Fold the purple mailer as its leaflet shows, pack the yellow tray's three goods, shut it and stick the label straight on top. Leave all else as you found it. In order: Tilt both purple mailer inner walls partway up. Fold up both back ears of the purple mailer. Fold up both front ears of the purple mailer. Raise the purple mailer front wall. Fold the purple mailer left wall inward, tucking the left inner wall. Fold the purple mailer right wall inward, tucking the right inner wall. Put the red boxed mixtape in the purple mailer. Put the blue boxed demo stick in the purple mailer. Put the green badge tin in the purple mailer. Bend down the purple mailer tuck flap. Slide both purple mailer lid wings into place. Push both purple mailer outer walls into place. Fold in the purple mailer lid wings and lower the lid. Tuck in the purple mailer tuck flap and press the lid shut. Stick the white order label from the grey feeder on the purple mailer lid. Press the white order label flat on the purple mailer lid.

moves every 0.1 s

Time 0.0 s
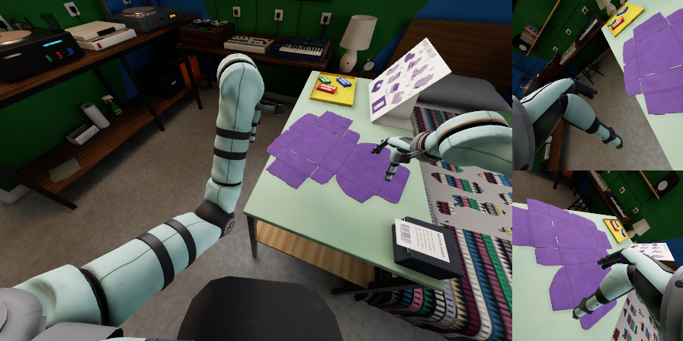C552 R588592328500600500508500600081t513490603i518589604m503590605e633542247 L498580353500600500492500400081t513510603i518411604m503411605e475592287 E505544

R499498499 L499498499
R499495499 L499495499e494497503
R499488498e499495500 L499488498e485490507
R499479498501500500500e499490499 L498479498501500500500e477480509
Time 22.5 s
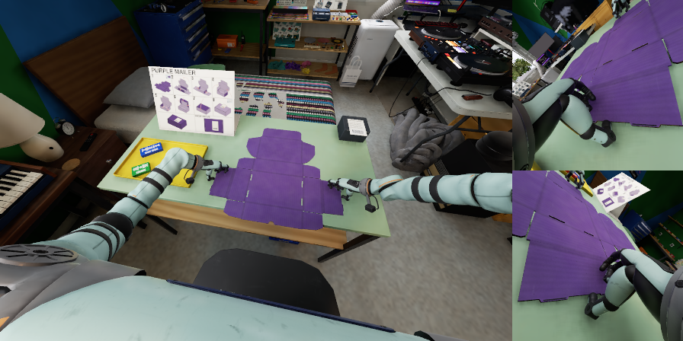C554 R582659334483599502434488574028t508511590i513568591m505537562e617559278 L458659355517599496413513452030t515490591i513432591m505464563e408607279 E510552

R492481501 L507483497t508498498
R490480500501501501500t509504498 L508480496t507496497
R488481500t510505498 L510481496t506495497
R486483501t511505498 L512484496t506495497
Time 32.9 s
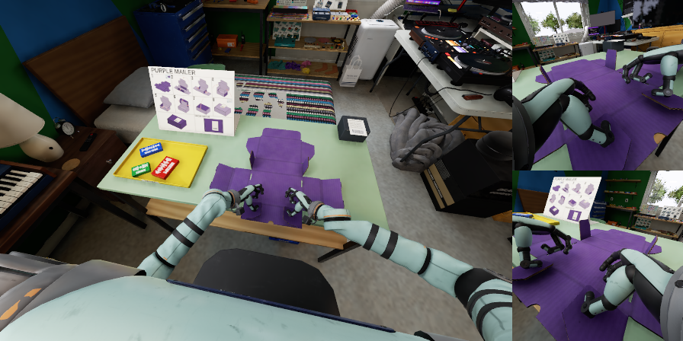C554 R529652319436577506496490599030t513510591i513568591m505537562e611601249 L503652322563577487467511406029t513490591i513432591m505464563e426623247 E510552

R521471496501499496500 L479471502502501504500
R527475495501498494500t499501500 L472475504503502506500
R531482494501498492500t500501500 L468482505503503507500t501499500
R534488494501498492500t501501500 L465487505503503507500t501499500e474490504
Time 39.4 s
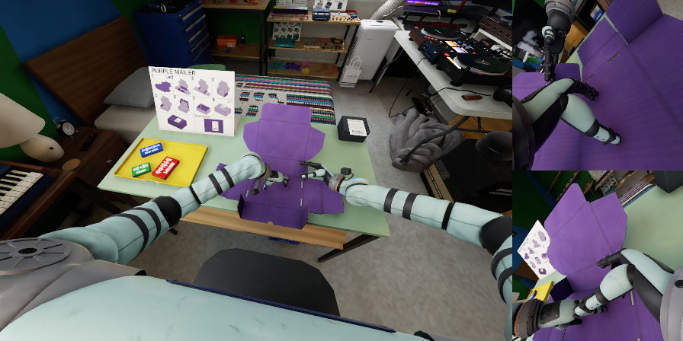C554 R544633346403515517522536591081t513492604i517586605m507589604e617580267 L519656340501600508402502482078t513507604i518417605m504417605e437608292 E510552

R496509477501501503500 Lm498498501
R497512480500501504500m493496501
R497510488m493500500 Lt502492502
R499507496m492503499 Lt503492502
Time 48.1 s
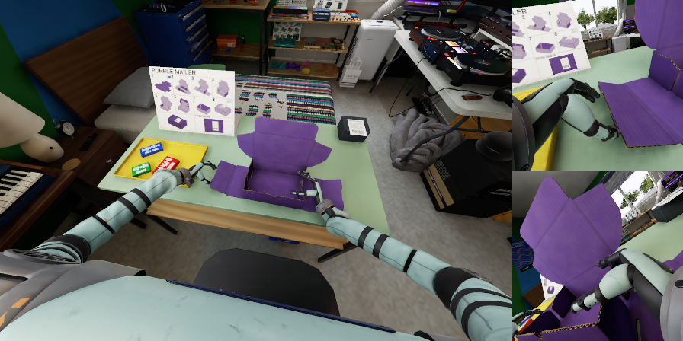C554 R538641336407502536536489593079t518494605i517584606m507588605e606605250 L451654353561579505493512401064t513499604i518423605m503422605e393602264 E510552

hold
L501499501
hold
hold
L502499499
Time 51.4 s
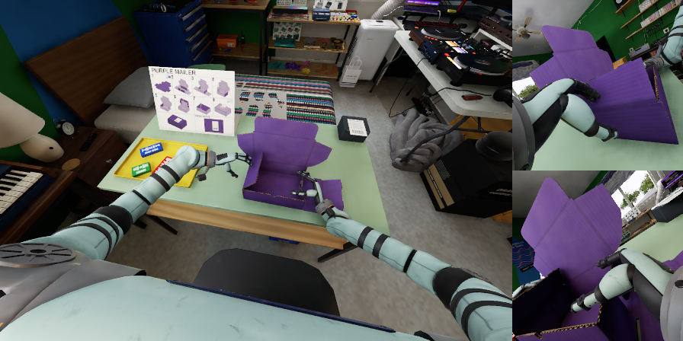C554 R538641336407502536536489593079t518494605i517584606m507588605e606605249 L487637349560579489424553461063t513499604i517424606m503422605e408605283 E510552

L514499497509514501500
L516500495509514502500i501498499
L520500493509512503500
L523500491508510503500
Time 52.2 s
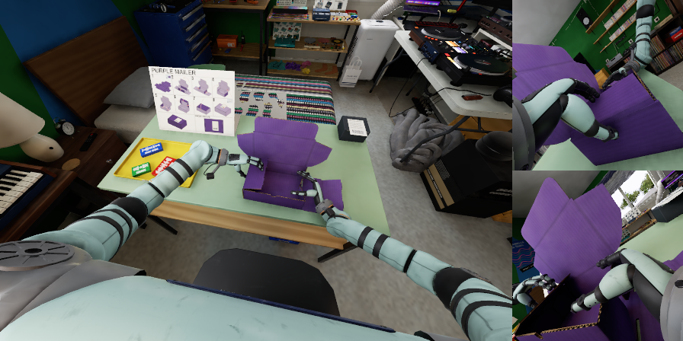C554 R538641336407502536536489593079t518494605i517584606m507588605e606605249 L496638346555583489416554490066t513500604i518422605m503422605e416605289 E510552

Lt500498500
L501501499501500501500i500506500m500503500
L501505498507502504500i500511500m500509500
L501510497513504508500i500514500m500512500
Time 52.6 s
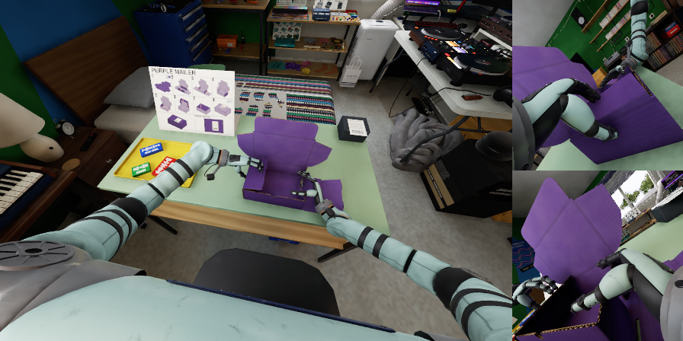C554 R538641336407502536536489593079t518494605i517584606m507588605e606605249 L496639345551586494414551495060t513500604i517429605m503425605e416605289 E510552

L500512498515504509500i500513500m500512500
L498513499515504509500m500509500
L496513499515503509500t500490501i500502500m500499500
L496513499515503510500
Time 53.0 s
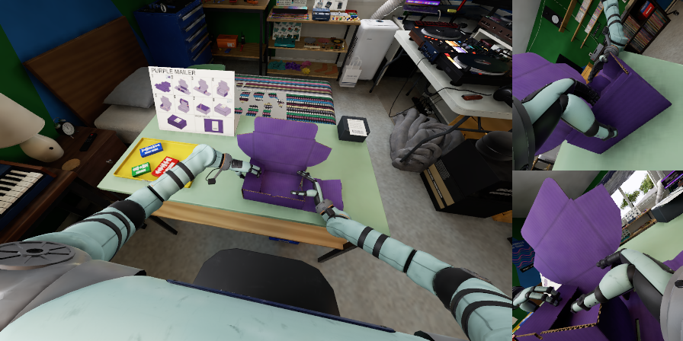C554 R538641336407502536536489593079t518494605i517584606m507587605e605605249 L495646346539591513408538511048t513495605i517436605m503433605e415605287 E510552

L496512500515503510500t500489500i500503500m500499500
L496511501515502510500
L497509501514502510500t500495499i500505499m500503499
L499508501514502510500t500495499i500507499m500504499
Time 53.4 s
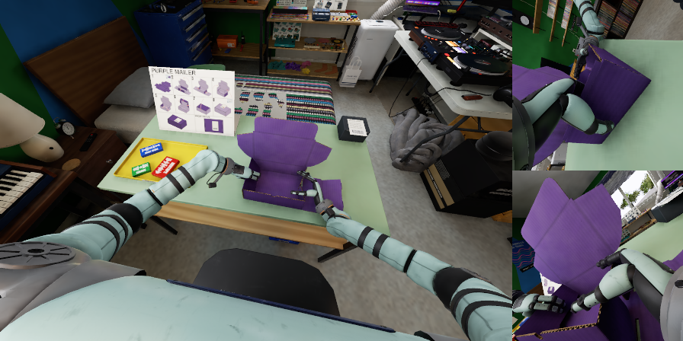C554 R538641336407502536536489593079t518494605i517584606m507588605e605605250 L493650347526591532404520521038t513486604i517437605m503433605e414606286 E510552

L500506501514501510500t500494499i500507499m500505499
L500505501512500510500t500494500i500508500
L500503501507500506500t500493499i500509499m500504500
Lt500493499i500510499m500504500
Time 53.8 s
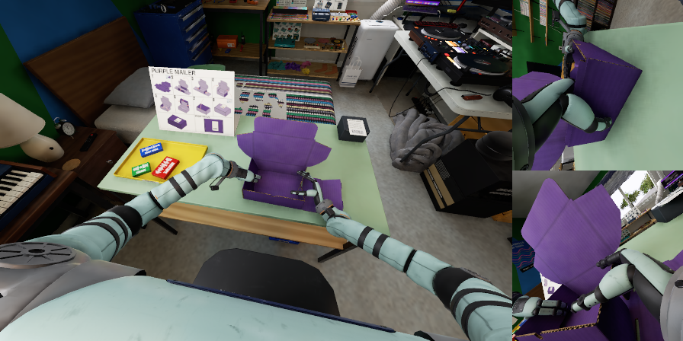C554 R538641336407502536536489593079t518494605i517584606m507588605e605605250 L493652347516588545403506523028t513480604i517440605m503438604e413607285 E510552

Lt500492499i500511498m500505500
Lt501492499i500512498m500505500
L498500501t501491498i500513497
Lt501489497i500514497m500504499
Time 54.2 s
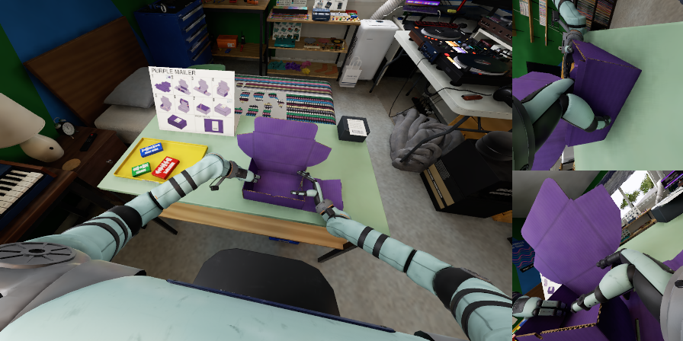C554 R538641336407502536536489593079t518494605i517584606m507588605e605605250 L493652347516588545403506523022t513477604i517442605m503443605e413607285 E510552

Lt501488497i500515497m500505499
L496500501500500499500t501487497i500516496
L494500502500501498500t501486496i499516496m501505499
L494500502499501498500t501486496i499517495
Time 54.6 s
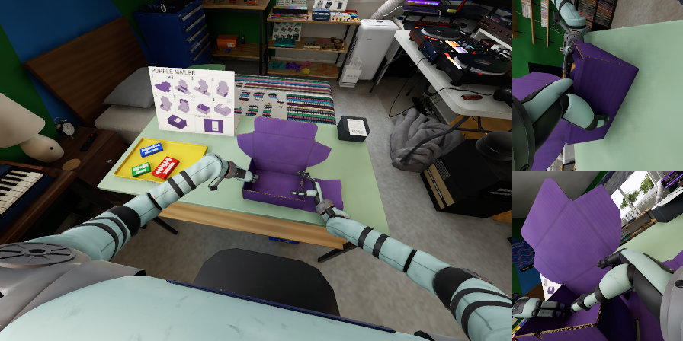C554 R538641336407502536536489593079t518494605i517584606m507587605e605605250 L492652348518588545403508524017t513473603i518443606m503444605e412607284 E510552

L495499502i499518494m501506498
Lt502488496i499519493m500507497
L497499501500500499500t502488496i499520493m500507497
Lt503487495m500507497
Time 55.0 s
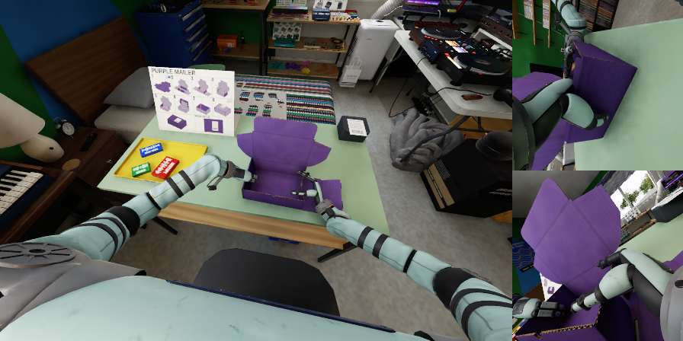C554 R538641336407502536536489593079t518494605i517584606m507587605e605605250 L491652348519587544403509525014t512471603i517444606m504445604e412607284 E510552

Lt503486495i500520493
Lt503485494i499520492m500507497
Lt503485494i499521492
Lt503484493i498521491m500507497
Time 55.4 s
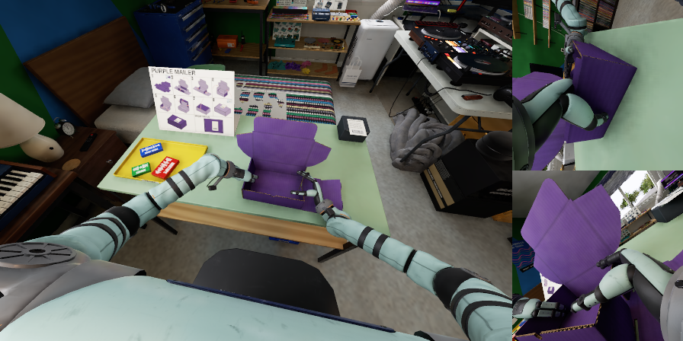C554 R538641336407502536536489593079t518494605i517584606m507587605e605605250 L491653348519588544403508525013t513471602i518445606m504446604e412607284 E510552

Lt503486495i500519493
Lt503492497i500516494m500505498
Lt503495499i501513496m500504499
L498499500t502498499i499511496m500502499
Lt501499500i499510497
Lt501500500i499509497m500501499
Lt501501501m500501500
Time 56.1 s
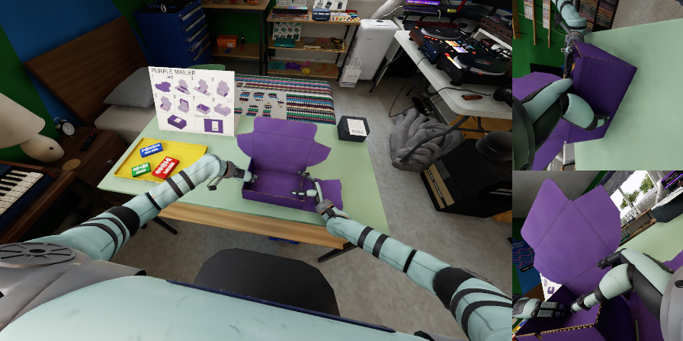C554 R538641336407502536536489593079t518494605i517584606m507587605e605605250 L491653348519587545403509525016t513473603i517445605m503445604e412607284 E510552

Li500508498
Lt501501500m500501500
Lt501497499i500510497m500502499
Lt501487495i499515495m500504498
L498498501t501479491i499521492m500507497
hold
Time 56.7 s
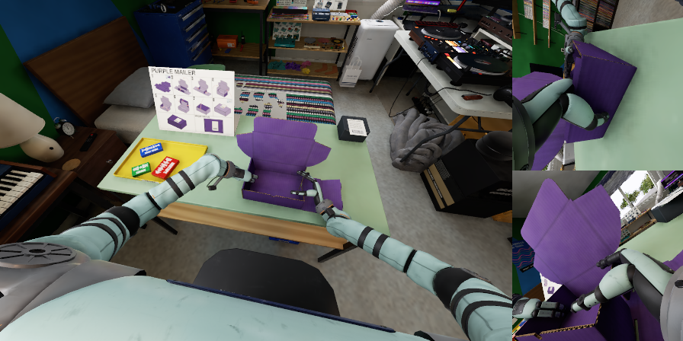C554 R538641336407502536536489593079t518494605i517584606m507587605e605605249 L491653348519588544403508525011t514471602i518447605m503446604e412607284 E510552

Lt502480491i499522491m500509497
hold
hold
Lm501507498
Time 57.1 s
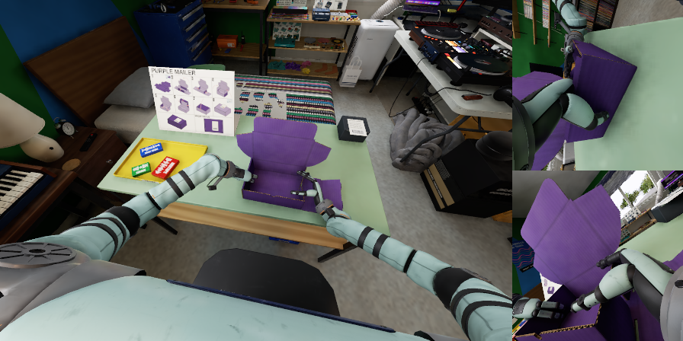C554 R538641336407502536536489593079t518494605i517584606m507587605e605605249 L491653348519587545403508524009t515470602i521448605m503448604e412607284 E510552

hold
hold
L498500499499501498500
L498502500499502496500t501482493i496518493m500506498
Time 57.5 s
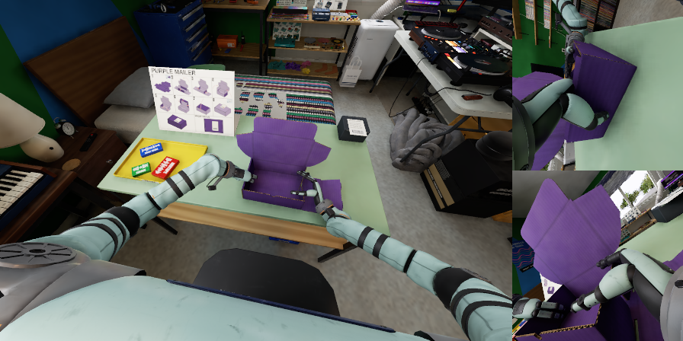C554 R538641336407502536536489593079t518494605i517584606m507587605e605605249 L491653348521587544404510525009t515470602i521449605m504449604e412607284 E510552

L498504500t501483493m500505498
L498506499499501499500t501484494i496516494
L498508500
L498509501t501484494
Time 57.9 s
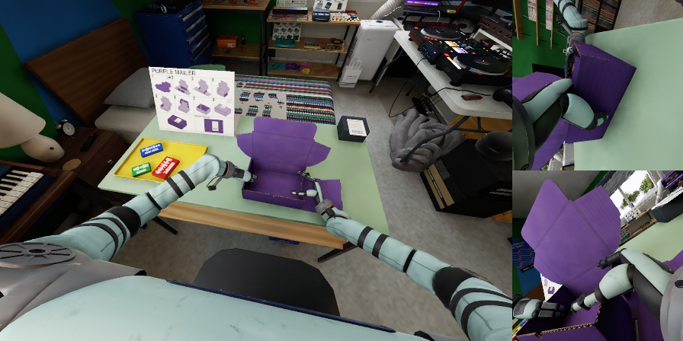C554 R538641336407501536536489593078t518494605i517584606m507587605e605605250 L491653348521588543404511525008t513471602i516450605m504450604e412607284 E510552

L498510501
L498511501
L498512501
L498513501t503485494i501513494m500503499
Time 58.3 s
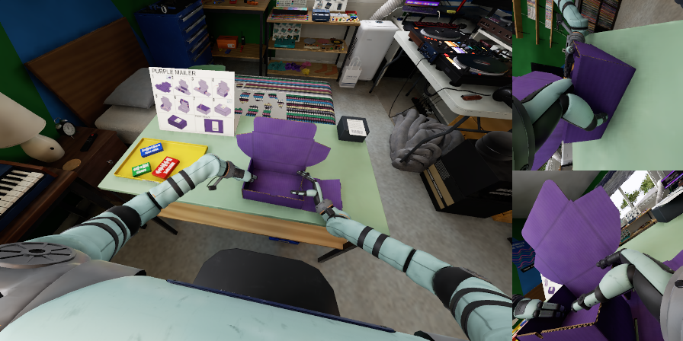C554 R538641336407501536536489593078t518495605i517584606m506588605e605605251 L491653348520588542404510524007t512471602i516452605m504451603e412607285 E510552

hold
Li501512495
hold
hold
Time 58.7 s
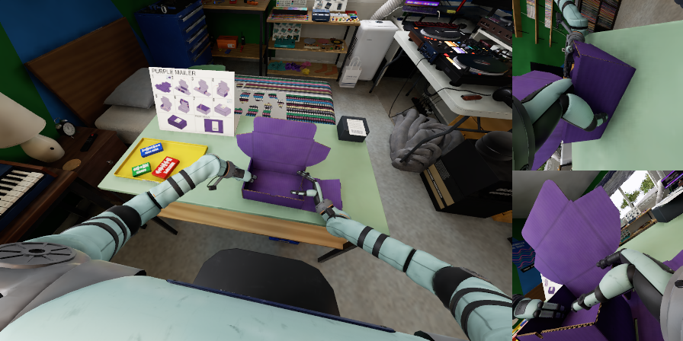C554 R538641336407501536536489593078t518495605i517584606m506588605e605605251 L491654348520589542403510524006t512471602i517453604m504452603e412607285 E510552

L498513501t503489497i500509497m499500500
Lt502491498i500507497m500499500
Lt502493499i500505498m500498501
Lt502494499i500504498
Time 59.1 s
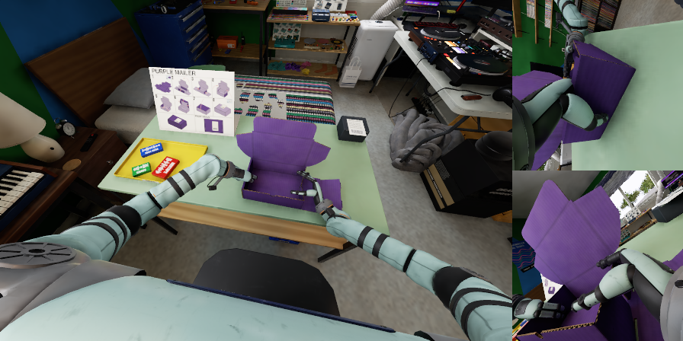C554 R538641336407501536536489593078t518495605i517584606m506588605e605605251 L491654348520589542403510524007t512472603i517455604m504451603e412607285 E510552

Lt502494499i500503499m500498501
Lt502495498i500502499
hold
L497512502t502495499m500499500
Lt502493499i500504499m500501500
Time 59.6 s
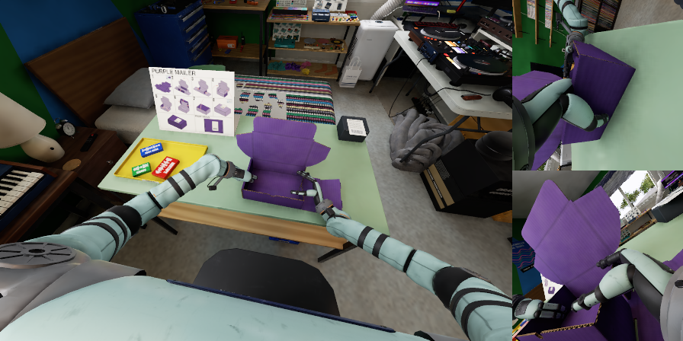C554 R538641336407501536536489593078t518495605i517584606m506588605e605605251 L491654348520589542404510524009t512473603i517454604m504449604e413607285 E510552

Lt502490498i500505499m500502500
Lt503482494i500511496m500505499
Lt504475489i499515493m500507497
hold
